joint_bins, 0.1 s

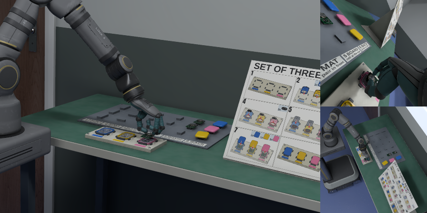R joints 10 24 -35 120 -44 19 89, 332 -336 26, 0 1 -100, 2 -100 -1, 8, tips 15 24 91, 15 52 92, 5 37 57. Torso joints 484. Base. Camera -993 -1041 503, 86 44 -25, 47 -88 6

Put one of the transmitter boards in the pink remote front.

129 127 129 127 130 130 126 12 128 128 128 128 128 128 128 128 128 128 128 128 128
